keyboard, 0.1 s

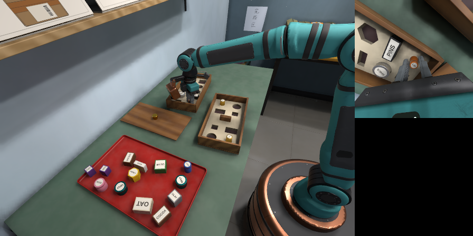R 27 546 747, 0 100 0, 40 0 -92, 27. Base. Camera 584, -5 66 75, 100 7 0

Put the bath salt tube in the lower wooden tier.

> r3
